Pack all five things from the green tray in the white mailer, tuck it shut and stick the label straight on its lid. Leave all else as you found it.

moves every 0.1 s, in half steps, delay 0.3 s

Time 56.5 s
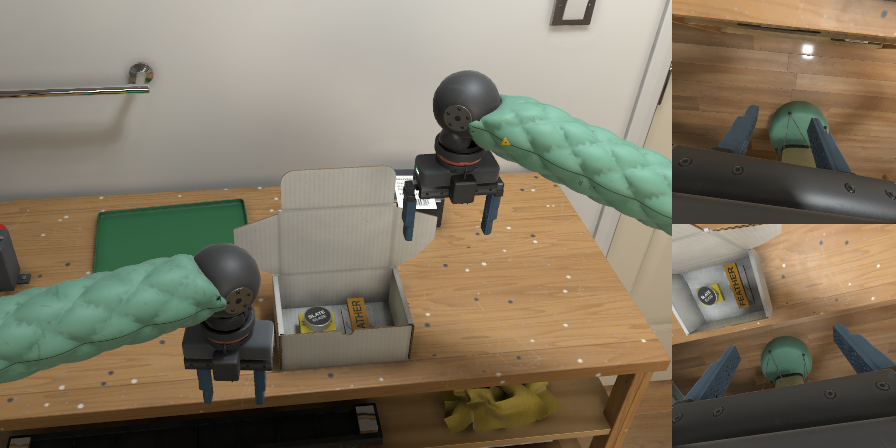C538 R543674466500600500599500515110e652650410 L468705413501600500600499499059e368638339

hold
hold
hold
R502498504497510501500 L498490513503506499500
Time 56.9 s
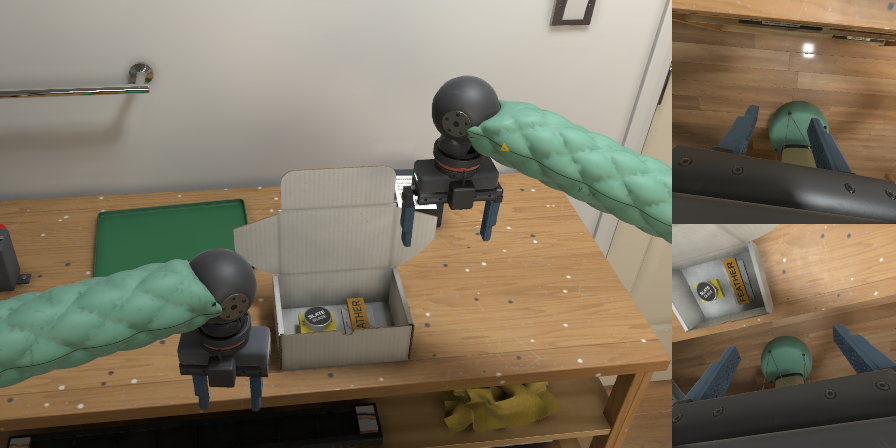C538 R543674465500600499599500515110e651650406 L468705411500600500600500499059e366638337

R509506516493522500500 L496486538504514501500
R511512527488536499500 L495480569507530500500
R512512532486548500500 L493476587510544499500e517514540
R511510534484556502500 L491470597511550498500e518514541
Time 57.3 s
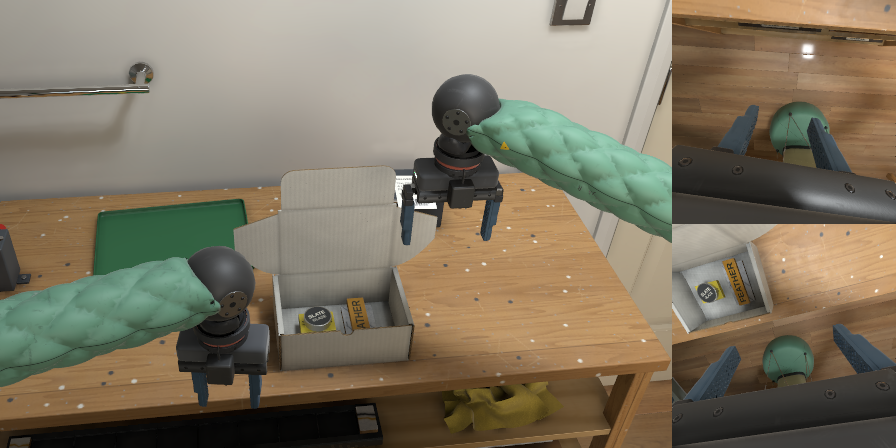C538 R543674465500600498600500510110e650650406 L467704413501600501600499496059e366638336

R509508533485556504460 L491466597512552496471e518516541
R508508532484556506460 L493468594513552494500e517522543
R508508534484556509460 L492466595513552494500e518524545
R507510536486556510460 L492468595512550493500e520528549
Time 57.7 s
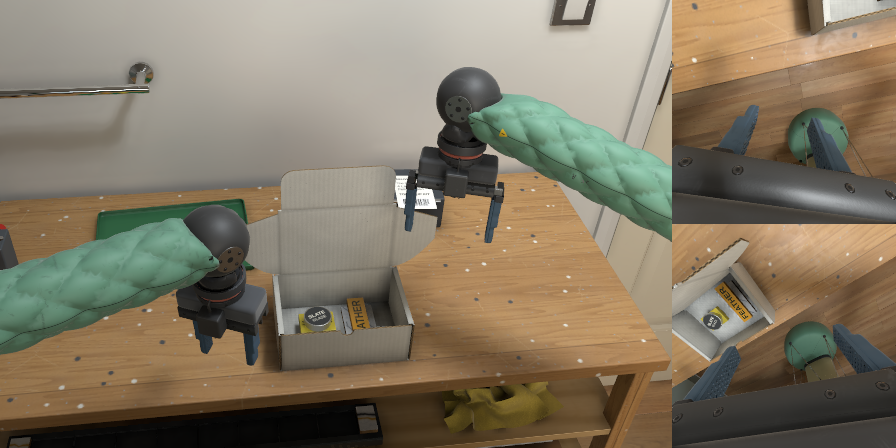C538 R545678473496599487596500471110e648652408 L465698434504600508592499461059e369640344

R509510537486556510460 L492468595513552492500e523530552
R507512536488556511463 L492470591511552491500e525532553
R505512539489556512500 L493470589511552491500e531532559
R504512541490554515500 L496472586508550491500e536534562
